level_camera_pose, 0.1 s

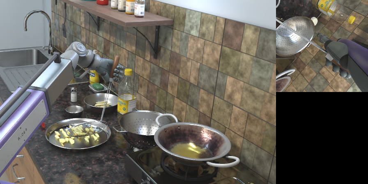R -23 484 1323, 88 33 -33, 19 38 90, 0, tips 64 96 80, 21 35 72, 5 31 67, -11 28 63, -27 33 64. Camera 799, 2 37 93, 100 -6 0
R494621581588533467519538590000t500500500i500500500m500500500r500500500l500500500

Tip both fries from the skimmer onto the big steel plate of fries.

R489618591591522464521550584000i501501497m500501496r500500496l500500498
